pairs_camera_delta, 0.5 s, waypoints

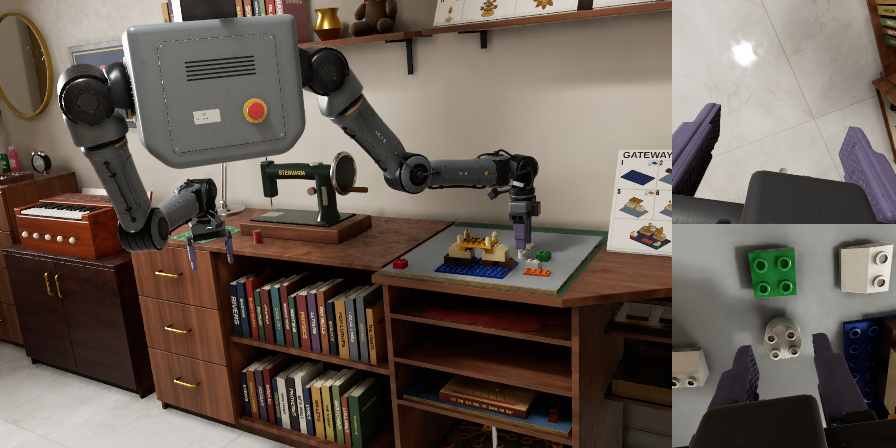R 520 49 1830, 9 96 25, -50 26 -82, 44. L -355 109 1894, 9 96 25, 93 -17 33, 94. Base. Camera 1367, -9 -96 -25

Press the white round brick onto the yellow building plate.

R: position x=+3 y=+13 z=+4 rotation rx=-0.1 ry=-0.9 rz=-0.4 | L: position x=+0 y=+0 z=+0 | base forward=+0 left=+0 turn_left=+0.0
